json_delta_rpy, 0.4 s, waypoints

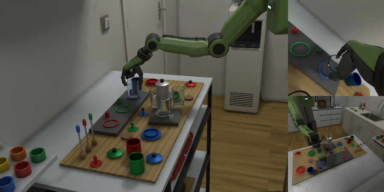R 666 -231 102, 0 0 -100, 98 -19 0, 38, tips 15 10 124, 15 83 125, 7 45 64, -10 42 57. Base. Camera 565 1213 709, 3 -91 -42, -100 -1 -6

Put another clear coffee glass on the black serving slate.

{"arm": {"position": {"x": -0.1, "y": 0.0, "z": -0.2}, "rotation": {"roll": -0.1, "pitch": 0.0, "yaw": -0.1}, "grip": 0.51, "thumb": {"thumb_x": 0.0, "thumb_y": -7.0, "thumb_z": 0.0}, "index": {"index_x": 0.0, "index_y": 7.0, "index_z": 0.0}, "middle": {"middle_x": 0.0, "middle_y": 0.0, "middle_z": 6.0}, "ring": {"ring_x": 0.0, "ring_y": -1.3, "ring_z": 6.6}}}
